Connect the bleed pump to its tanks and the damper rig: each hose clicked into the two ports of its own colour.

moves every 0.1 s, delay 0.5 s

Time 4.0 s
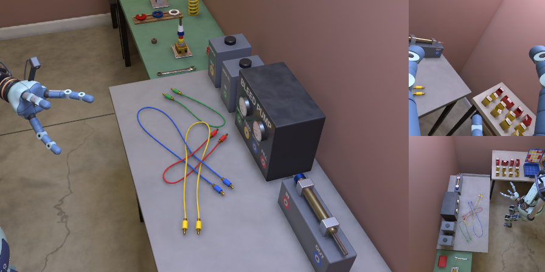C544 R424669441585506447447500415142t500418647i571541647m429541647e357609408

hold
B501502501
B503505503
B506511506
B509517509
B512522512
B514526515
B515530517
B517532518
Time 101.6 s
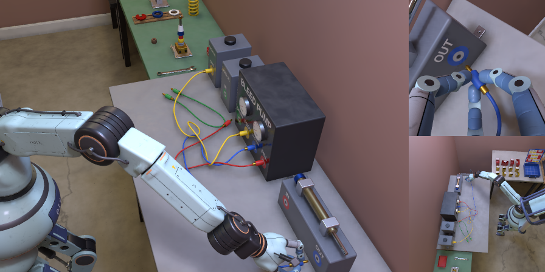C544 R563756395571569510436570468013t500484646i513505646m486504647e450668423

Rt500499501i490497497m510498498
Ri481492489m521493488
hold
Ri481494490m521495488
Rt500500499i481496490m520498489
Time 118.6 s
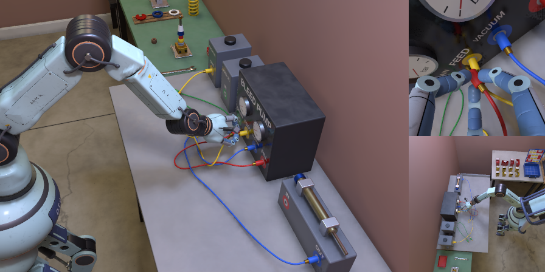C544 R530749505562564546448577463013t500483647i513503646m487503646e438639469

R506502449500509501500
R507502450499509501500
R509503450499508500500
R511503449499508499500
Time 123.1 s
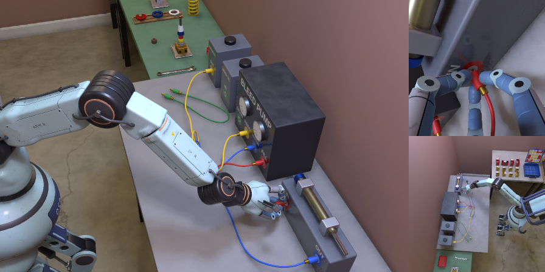C544 R558757442572563528440577478014t500483647i511506645m485505647e451657442

R500500500t500499500i501501500m499501500
R499500500t500496500i503502500m498502500
R499501499t500497500m497502500
R498501499m498502500
R495500499501502499500i501501500
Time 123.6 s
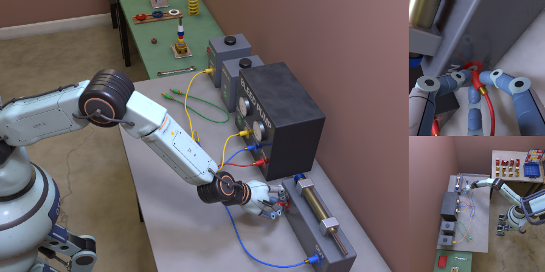C544 R558757442573563527441577478014t500483647i511506645m485504647e450657442

R492500499501505499500i502501500m499502500
R492501499500505499500i502502501m500502500
R494501499500503499500i502502501m501502500
Ri502501501
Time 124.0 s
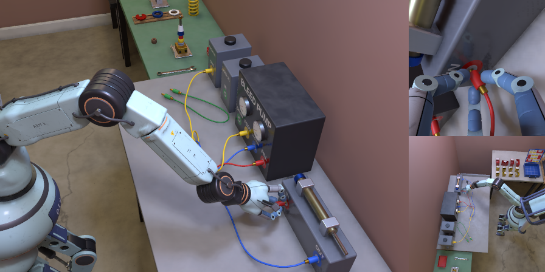C544 R558757442573563527441578478020t500480647i514507646m482506647e450656442

Rm501501499
hold
hold
Rt500499500i484491495m517491495
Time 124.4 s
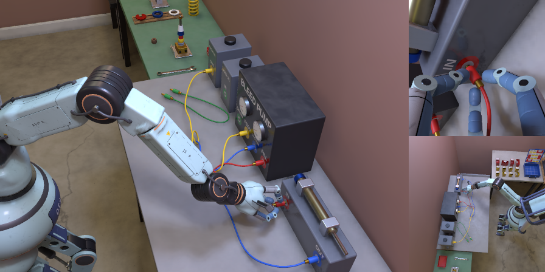C544 R555757442575562524441579481023t500480647i515509646m481508647e449654443

hold
hold
hold
hold
hold
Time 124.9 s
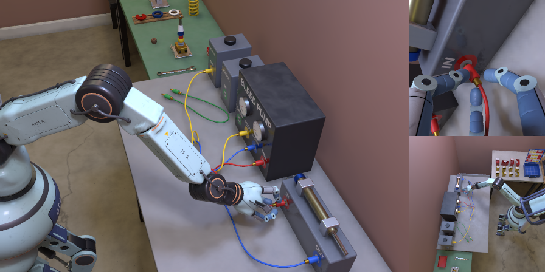C544 R554757441575562523441579482024t500480647i517509647m482509646e449654443

hold
hold
hold
R504500500
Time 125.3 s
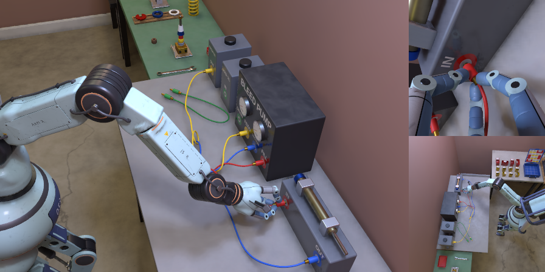C544 R554758442575562523441579482010t500479647i508503645m492503645e449654443

R507500501
R508499502i491497495
R510499503i486494492m512495494
R511500504i482490488m519491489
R512500504i478486483
R511500504i478486481
R512499505i478485480
R513499505
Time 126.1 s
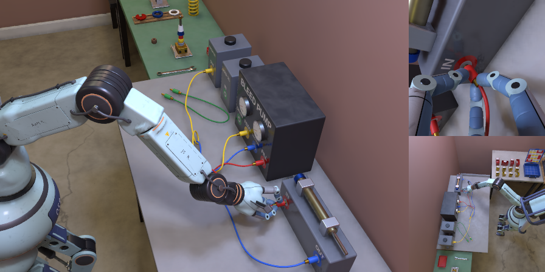C544 R555758441575562523441579482010t500479647i507504645m491504645e449655443

R514499506
hold
R514499506
hold
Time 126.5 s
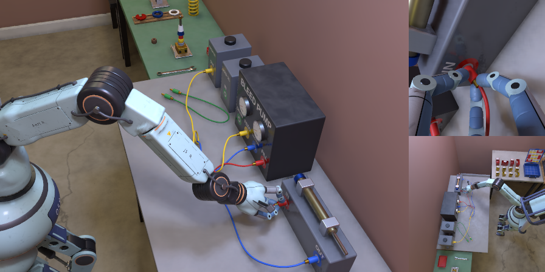C544 R556758442575562523440578482010t500479646i506504644m491504645e450656443

hold
R509499504i513506503m489506502
R504499502i515507503m487507502
R499501501i517507503m485506502
R492501498t500501500i510504502m491503501
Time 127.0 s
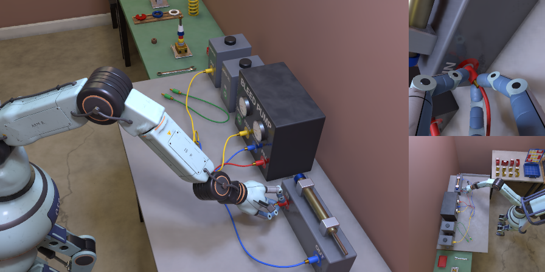C544 R556758442574563523440578482010t500479646i507505644m491505645e450656443

R489494496i500499500m500499500
R488488497i496498499m504498500
R480481502500499501500
R472475509500496501500i497499500
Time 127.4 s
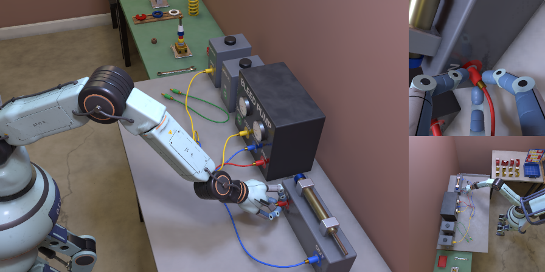C544 R557757442575562523441579482024t500479646i517510646m483510646e450655443

R468479523500490501500
R468487535500486502500
R470493542501483502500
R472496543501482502500
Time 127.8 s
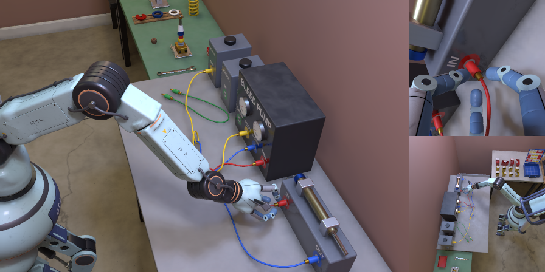C544 R552754441575562523441579482027t500480646i520511647m481511647e448652443

R473497543501481502500
R475498542502481501500
R477500540502480501500
R479500539502480501500
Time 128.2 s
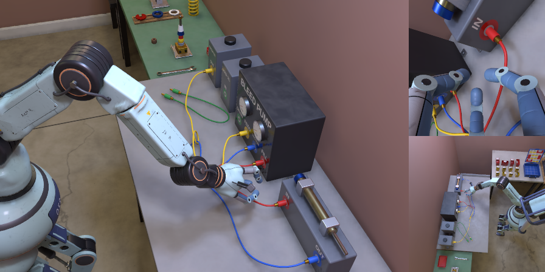C544 R539746453570563534443578473025t500480646i518510647m482510647e440641446

R480500538502480501500
R481500536502481501500
R482501534501481501500
R482501533501481500500
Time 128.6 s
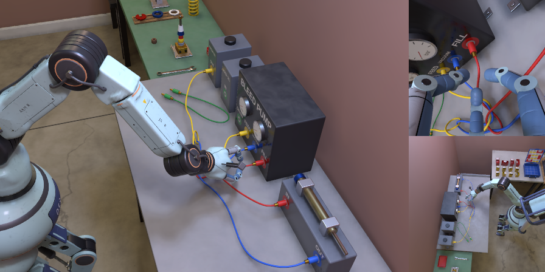C544 R528745471557563552451578460024t500480646i518510647m482510647e437637449

R482500533501481500500
R484500533501481500500
R484501532501481501500
R484501531501481501500
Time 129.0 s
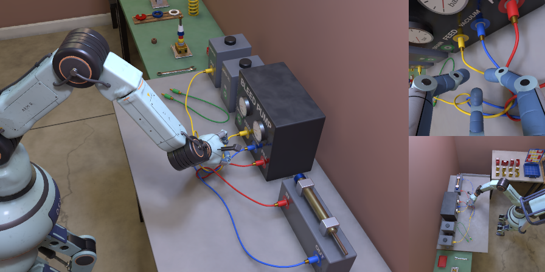C544 R519745487540562568463578450024t500480646i518510647m482510647e438637452

R485500530501481500500
R485500530500481499500
R485500531500482499500
R485500531500482499500
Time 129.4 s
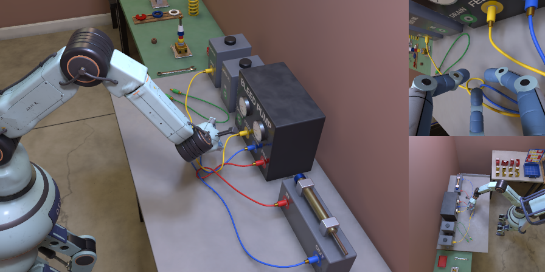C544 R511745502519561577478579442024t500480646i518510647m482510647e440640457

R485501530499481499500
R486501530499481499500
R485501531499482499500
R485501531499482498500
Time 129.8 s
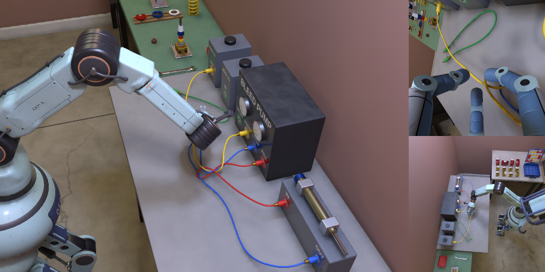C544 R504745515497561579496579439024t500480646i518510647m482510647e443643462

R484501532499482498500
R484501532499482498500
R484502533498482497500
R484502534498482497500
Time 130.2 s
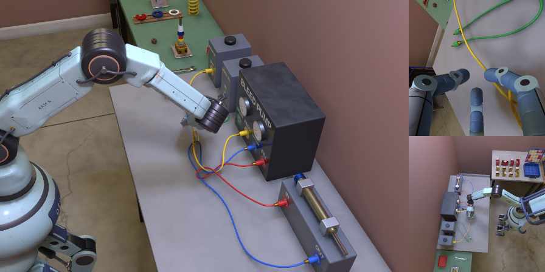C544 R497746529476562574514578439024t500480646i518510647m482510647e445648470

R482502535498482497500
R481503536498482496500
R480504538499482496500
R480507538499484496500
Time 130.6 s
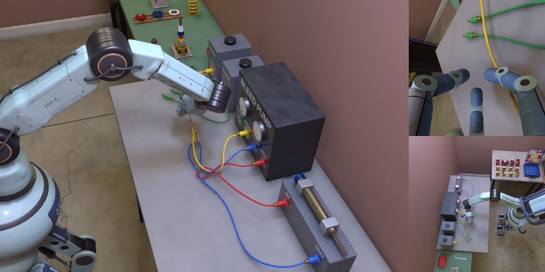C544 R489746542459565564533576444024t500480646i518510647m482510647e447653479

R482513533499488498500
R485517525500493500500
R491517515500496501500
R496512506
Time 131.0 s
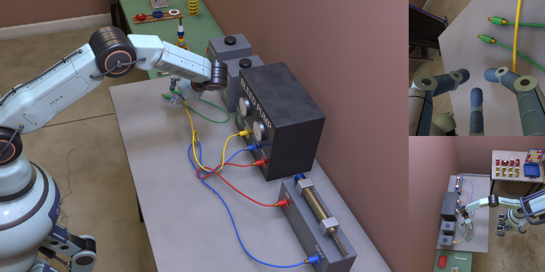C544 R481748557447570549551572453024t500480646i518510647m482510647e446659491

R498507501
hold
hold
hold
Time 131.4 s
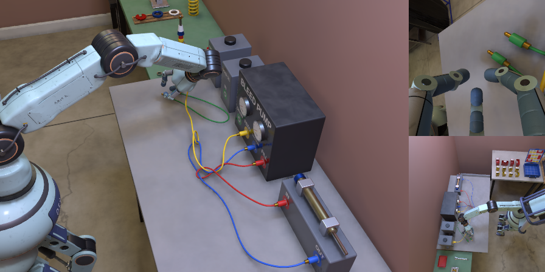C544 R474754570441571539560570461024t500480646i518510647m482510647e445668502

R502502503500499500500
R504504508
R506509514500497500500
R506512517500496500500
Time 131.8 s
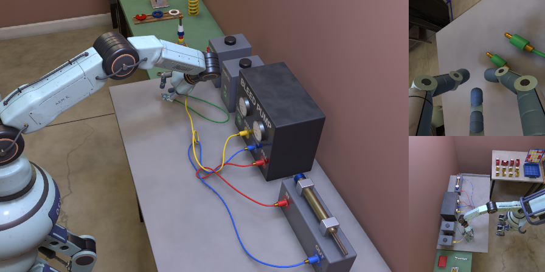C544 R473756571441571538560570462024t500480646i518510647m482510647e445670503

R504517514500496500500
R502518509
R501517505
R501513502
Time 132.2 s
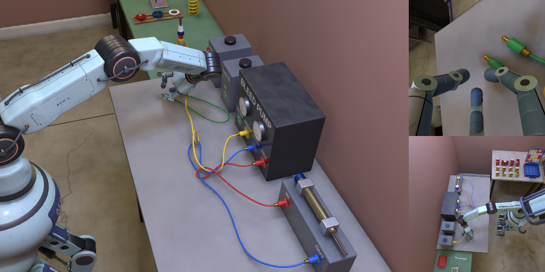C544 R474757573440571538560570462024t500480646i518510647m482510647e446673504

R500509501500500500500
R500505500
R500503500
hold
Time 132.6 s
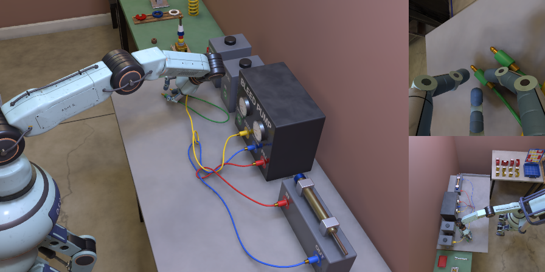C544 R476764578439571535562570465024t500480646i518510647m482510647e447688509

hold
R499501501500499500500m500501500
R498501501500498500500
R497501501500498501500i500501500m500502500
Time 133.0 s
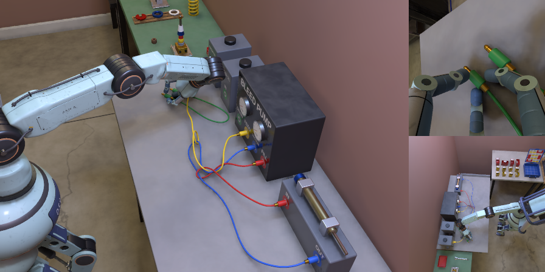C544 R476768578439571534562570465024t500480646i517510647m482510647e447692510

R497501500499498501500
Ri501502500
hold
Rm499502501
hold
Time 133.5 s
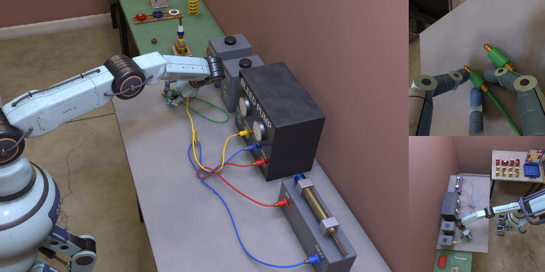C544 R475768579438571534562570466023t500480646i517509647m483509646e447693510

Rt500503500i491495500m509495500
Ri480489492m520488491
R500501501t500502500i482490492
Ri484495492m516494491
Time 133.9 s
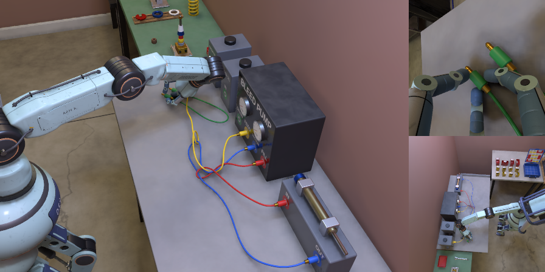C544 R475768578437571532562571467023t500480646i517509646m484510646e447694510

R500500500i485499494m516498493
Rt500502500m515499493
Rt500503499i484499493
hold
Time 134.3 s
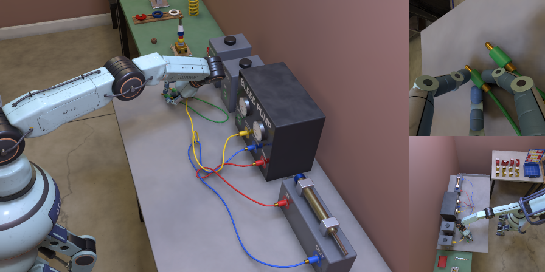C544 R474768578437571532562571467015t500482646i514505647m487506647e447695510

hold
hold
R500494500500501500500
R500488500499503500500
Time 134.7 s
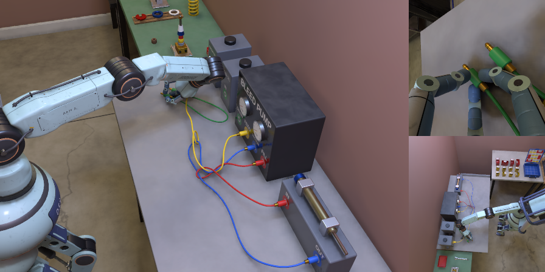C544 R474768579437571532562571467014t500482647i514503647m488503646e447695510

R500483500498508501500
R499482499496513502500
R499482498496517502500
R499483498496518501500
R500484497496518500500
